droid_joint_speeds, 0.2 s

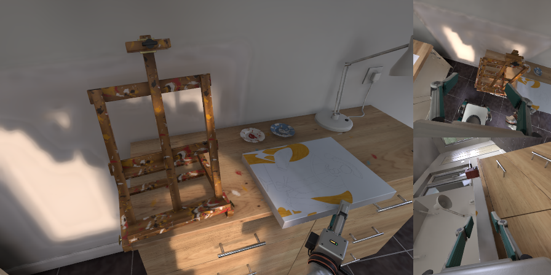R joints 6 53 -65 112 8 -148 85, 400 -516 20, 60 -80 0, 0 0 -100, 50. L joints 149 21 -96 93 -104 117 -144, 467 95 588, 51 4 -86, 8 -100 0, 122. Torso joints 341. Camera 124 -23 603, 77 -21 -60, -26 -96 0

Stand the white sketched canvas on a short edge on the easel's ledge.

[0.01, 0.00, 0.00, 0.00, 0.00, 0.01, -0.02, 0.65, 0.00, 0.00, 0.00, 0.00, 0.00, 0.00, 0.00, 0.15, 0.000]
